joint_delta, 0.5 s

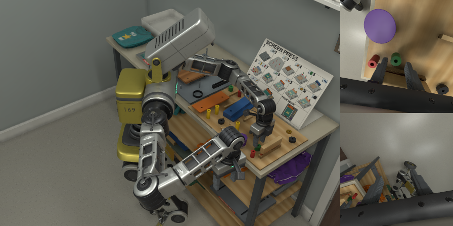R joints 98 90 -73 121 -77 111 90, 299 -389 1056, 0 0 -100, -83 -56 0, 60. L joints 74 9 -82 73 -106 90 16, 486 0 859, 0 0 -100, 73 69 0, 38. Torso joints 396. Base. Camera 176 -1167 2051, -6 75 -66, 100 7 -1

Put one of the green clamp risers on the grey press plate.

L476495484482483470493500 B500500500
